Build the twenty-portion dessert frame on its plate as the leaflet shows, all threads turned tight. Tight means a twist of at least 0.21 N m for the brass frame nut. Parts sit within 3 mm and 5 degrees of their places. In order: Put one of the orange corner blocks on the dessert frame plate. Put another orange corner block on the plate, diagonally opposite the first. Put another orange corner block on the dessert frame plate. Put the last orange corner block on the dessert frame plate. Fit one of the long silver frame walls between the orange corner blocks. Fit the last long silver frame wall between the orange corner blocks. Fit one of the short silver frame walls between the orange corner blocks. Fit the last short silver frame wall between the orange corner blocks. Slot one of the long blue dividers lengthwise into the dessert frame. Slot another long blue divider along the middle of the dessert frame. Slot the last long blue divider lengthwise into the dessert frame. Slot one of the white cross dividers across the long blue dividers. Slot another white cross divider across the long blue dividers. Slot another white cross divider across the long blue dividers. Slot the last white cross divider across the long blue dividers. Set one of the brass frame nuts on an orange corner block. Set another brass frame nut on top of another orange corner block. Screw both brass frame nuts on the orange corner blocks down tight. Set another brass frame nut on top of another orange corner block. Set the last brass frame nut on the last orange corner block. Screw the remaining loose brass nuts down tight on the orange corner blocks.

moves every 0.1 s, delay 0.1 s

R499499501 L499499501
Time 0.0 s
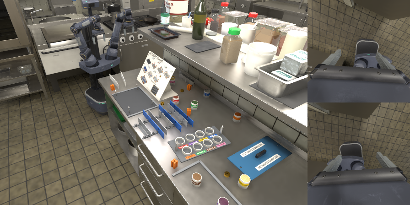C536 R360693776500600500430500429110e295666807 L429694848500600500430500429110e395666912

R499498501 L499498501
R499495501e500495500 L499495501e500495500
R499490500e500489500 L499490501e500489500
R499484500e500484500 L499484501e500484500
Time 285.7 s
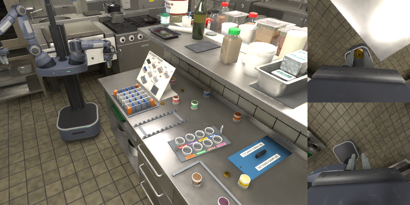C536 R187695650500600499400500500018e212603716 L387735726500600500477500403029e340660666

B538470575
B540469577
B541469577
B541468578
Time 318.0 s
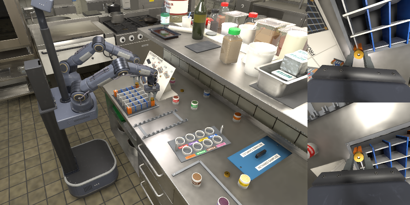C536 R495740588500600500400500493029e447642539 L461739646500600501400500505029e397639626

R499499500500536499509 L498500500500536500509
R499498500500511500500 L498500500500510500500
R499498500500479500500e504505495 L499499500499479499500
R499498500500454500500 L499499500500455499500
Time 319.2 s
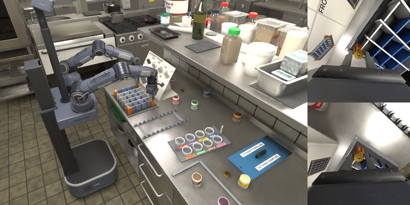C536 R495740588500600500485500401038e451649531 L461739646500600500473500404038e399645612

R499499500499443500500 L498499501500443500500
R499499500500443500500 L499499500500443500500e503513486
R498499500500443500500 L499499500500443500500
R498499501500442500500 L499500500500442500500
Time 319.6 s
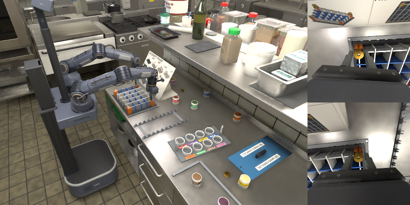C536 R495739588500600500566500425038e453653527 L461740646500600500556500417038e400650606

R499499501500442500500e504512495 L498500500500442499500e504513489
R499499500500441500500 L498499501500441499500
R499500499500442499500e504512495 L499499500499443500500
R498499501500442499500 L499499500499442500500
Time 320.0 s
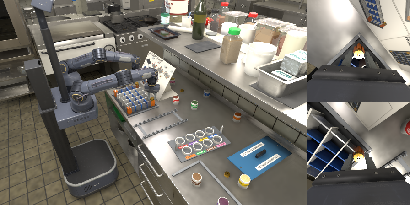C536 R495739587500600500600500503038e454658525 L461739646500600500600500490038e401655602

R498499501500442500500 L498500501500442500500e503514492
R499499500499442500500 L498499501500442500500
R499500500499443500500e504513498 L499500500500443500500
R498499501500443500500 L499500501500443499500
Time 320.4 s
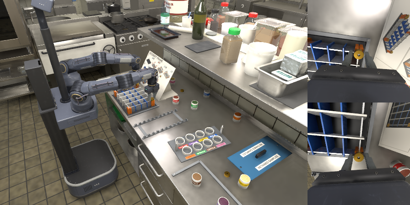C536 R495740588500600500561500579038e455662523 L461739646500600500571500571038e402660599

R499499500500443500500 L499499500500443499500e502512494
R499499500500446500487 L499498500500446500487
R499499500500464500500 L499500500500465500500
R499499501500485499500 L498500501500485500500
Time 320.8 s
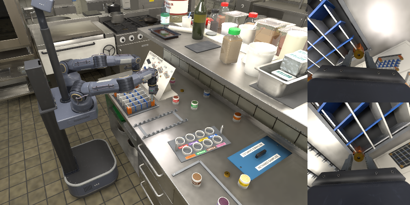C536 R495740588500600499485501599038e456665522 L461739646500600500498500600038e402663597

R498499501500496499500
L499499500500499500500
L499499500
R498499500500500500495
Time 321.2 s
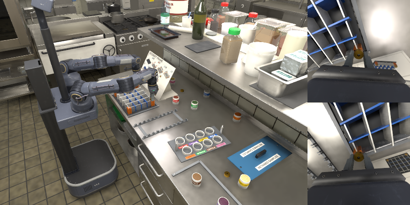C536 R495740588501600499478501598029e456664522 L461740646500600500491500600029e402663597

L499499500500500499495
hold
hold
hold
R498499500500525500500e501501501 L499499500500525500500e501500503
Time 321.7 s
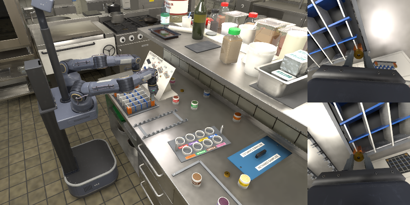C536 R495740588501600499478501598029e456664522 L461740646500600500490500600029e402663596

R498499500501549500500 L499499500500549500500
R499499501501558500500 L499499500500558500500
R499499501500558500500e499493505 L499499500500559500500e500492507
R499499501500557500500 L499499500500558500500
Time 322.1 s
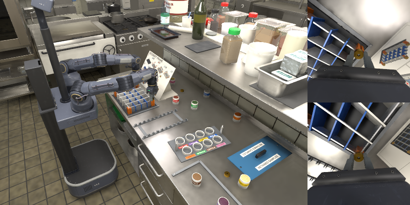C536 R495740588501600500555500584029e455662523 L461740646500600500565500576029e402660599

R499499501500558500500e498493504 L499499500500558500500
R499499501500558500500 L499499500500557500500
R499498501500557500500 L499499500500557500500e499491509
R499498501500558500500 L499499500500558500500
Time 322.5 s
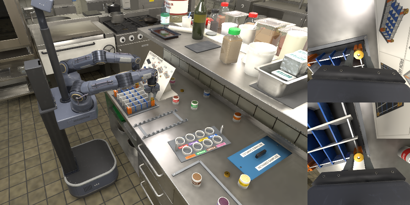C536 R495740588500600500599500512029e454658525 L461740646500600501600500499029e401655602

R499498501500558500500e498493505 L499499500500558500500e499491510
R499498501500558500500 L499499500500558500500
R499498501501558500500 L499499500500558500500e500490512
R499498501500557499500 L499499500500557500500
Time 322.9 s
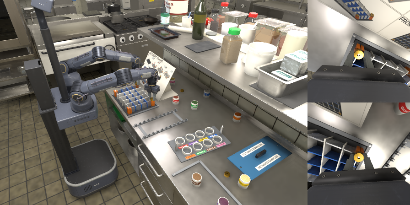C536 R495740588500600500573500431029e453653527 L461740646500600500563500422029e400650606

R499498501500559499500e497492507 L499499500500558500500
R499499501500559500500 L499499500500559500500
R499498501500557500500 L499499500500557500500e499493514
R500498501500558499500 L499499500500559500500
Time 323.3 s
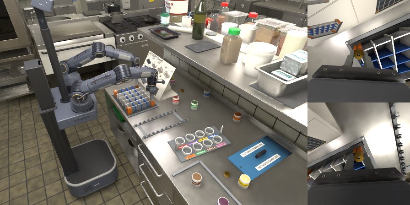C536 R495740588500600500493500400029e451649531 L461740646500600500480500402029e399645612

R500498501500558499500 L499499500500558500500
R500498500500558499500e497492508 L499499500500558500500e499493516
R499498500500559499500 L499499500500559500500
R499498500500558499500 L499500500500558500500
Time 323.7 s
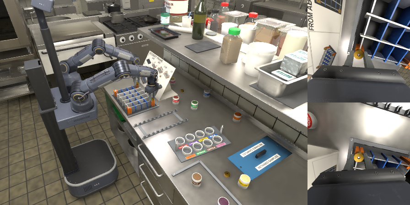C536 R495740588500600500419500441029e449645535 L461740646500600500412500452029e398642619

R499499500500559499500e496492510 L499500500500558500500e498495518
R499498501500558499500 L499499500500557500500
R499498500500553500510 L499499500500553500510
R499498500500534499509 L499499500500535500509e500499511
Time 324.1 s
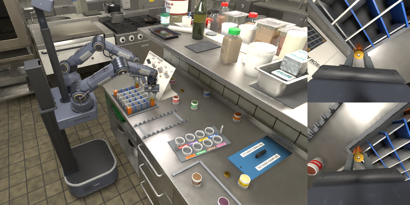C536 R495740588500600500403500523029e447641540 L461740646500600501406500535029e397639627

R499498500500511499500 L499499500499511500500
R499498500500479500500 L498500500499479500500
R499498500500454500500e506509490 L497500501500454500500e503506485
R499499500500445500500 L498499500500445500500
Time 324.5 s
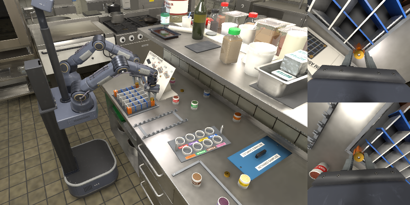C536 R495739588500600500400500501038e448642538 L461740646500600500401500514038e397639625

R499500499500442500500 L499499500500442500500
R498499500500441500500e506512490 L499500500500442500500e504510482
R498499501500442500500 L499499500500442500500
R499500500500442500500 L498499500500442500500
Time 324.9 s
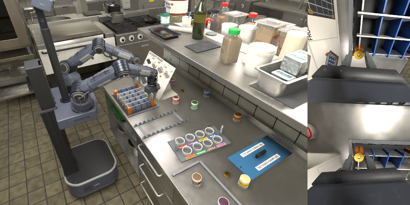C536 R495740588500600500435500424038e450646533 L461740646500600500426500433038e399643617

R499499501500442500500e506512492 L498499501500442500500e504511484
R498499501499443500500 L498500501500442500500
R499499500500442499500 L499499500500442499500
R499499500500442500500e505512492 L499499500499442499500e504512487
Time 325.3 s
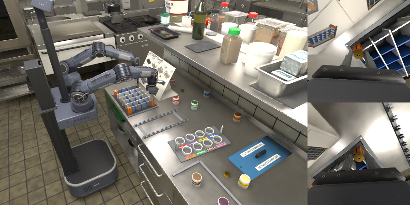C536 R495740588500600500518500402038e451650530 L461740646500600500506500400038e400646610

R498499500500443500500 L499500500499443500500
R499500500500441500500 L499500501500442500500
R498499501499442500500e504513495 L499499501500443500500e503513489
R498499501499442500500 L498499500500442500500
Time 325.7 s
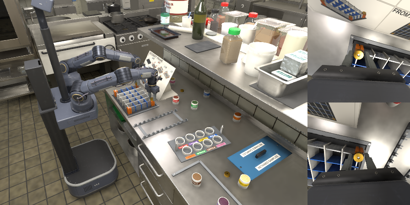C536 R495740588500600500587500451038e453655527 L461740646500600500580500440038e401652605

R499499500500443500500 L499499500500443500500
R499499500500442500500e503511494 L499499500500442499500e503512492
R499499500500441499500 L498500501500441499500
R499500500500442500500 L498500500499442500500e503513493
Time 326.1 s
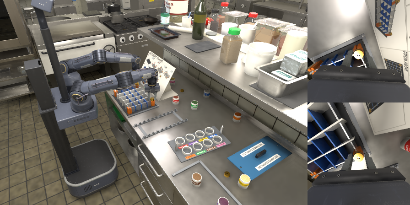C536 R495740588500600500593500536038e454659524 L461740646500600501597500523038e401656600

R498499501500443500500 L499499501499442500500
R498499501500442500500e503512496 L499499501500442500500
R498499500500441500500 L498499500500442500500
R499499500500442500500 L499499500500442499500e502513494
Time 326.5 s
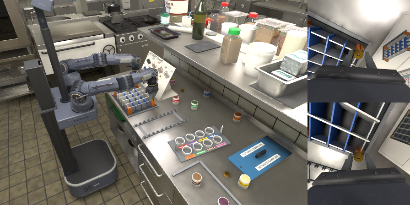C536 R495740588500600500532500595038e455663522 L461740646500600500545500590038e402661598

R499499500500446499482 L499500500500446499482
R499499500500465499500 L499500500500465500500
R499499501500485500500 L498499500500485500500
L498499501
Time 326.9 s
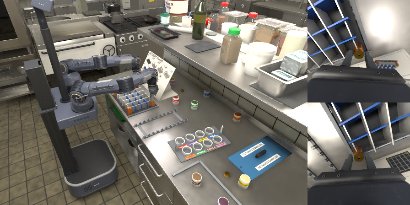C536 R495740588500600500479500598029e456665522 L461740646500600500491500600029e402664596

hold
hold
R498499500500522500500e501502501 L499499500500522500500
R498499500500543500500 L499499500500543500500
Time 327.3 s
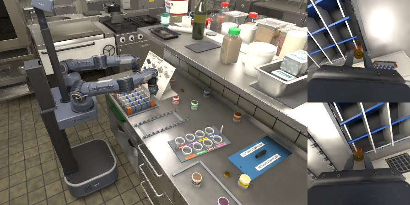C536 R495740588500600500491500600029e456665522 L461740646500600500504500600028e402663597

R498499500500551500500 L499499500500551500500e500494505
R498499501500551500500 L499499500500551500500
R499499501500551500500e499494504 L499499501500551500500
R499499501500552500500 L499499501500552500500
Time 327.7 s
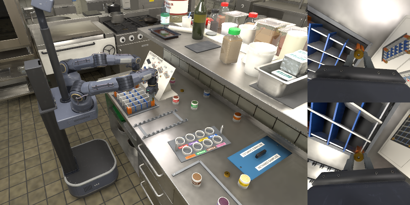C536 R495740588500600500563500578029e455661523 L461740646500600500572500569028e402659599

R499499501500552500500 L499499501500552500500e499493506
R499499501500551500500 L499499501500551500500
R499499501500551500500e499495505 L499499501500550500500
R499499501500552500500 L499500501500551500500
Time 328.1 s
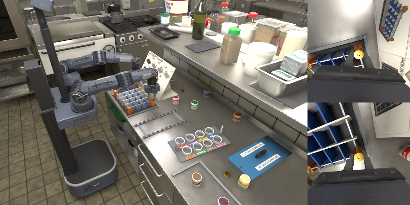C536 R495740587500600500599500511029e454658525 L461740646500600500600500498028e401655602

R499499501500552500500 L499500501500552500500e499492508
R499499501500550500500 L499500501500551500500
R499499501500551500500e498494505 L499500501500552500500
R499499501500551499500 L499500501500551500500
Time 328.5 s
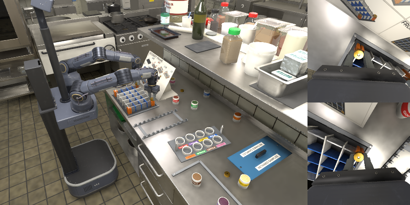C536 R495740587500600500578500437029e453654527 L461740646500600500569500428028e401651606

R499499501500551499500 L499500500500551500500e499493509
R500499501500552500500 L499500500500552500500
R500499501500551500500e498495507 L499500500500551500500
R500499501500551499500 L499500500500551500500
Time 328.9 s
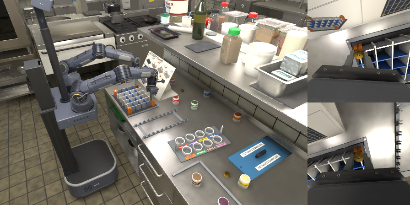C536 R495740588500600500511500401029e452650530 L461740646500600500498500400028e400647611

R500499501500551499500 L499500500500550500500e498492512
R500499501500551499500 L499500500500551499500
R500499501500552500500e497494508 L499500500500552500500e498493514
R500499500500550500500 L499500500500550500500
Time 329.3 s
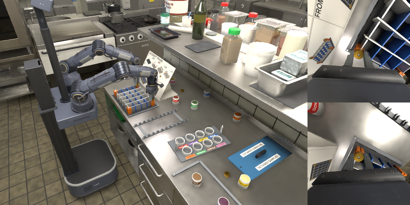C536 R495740588500600500438500422029e450647533 L461740646500600500428500430028e399643616

R500499500500543499500 L499500500500543500500e499496512
R500499500500535499500 L499500500499535500500
R500499500500526499500 L499500500500526500500
R499499501500517499500 L498499501500517499500
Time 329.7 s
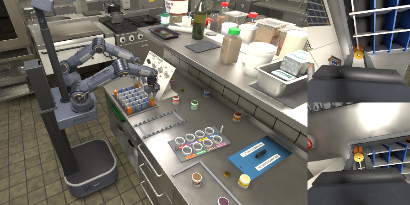C536 R495740588500600500407500464030e449644536 L461740646500600500403500476030e398641621

R499499501500509500500 L499499501500509500500
L499499501500503500500
hold
hold
R499499500500507499500e501502499 L499499500500507500500
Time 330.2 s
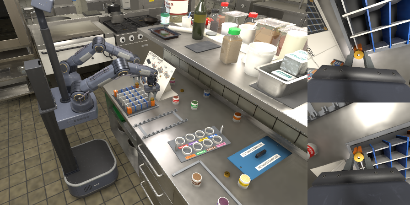C536 R495740588500600500404500471029e448644537 L461740646500600500401500484029e398641622

R499499500500513499500 L499499500500513500500
R499499500500510500500 L499499501500510499500
R499499501
hold
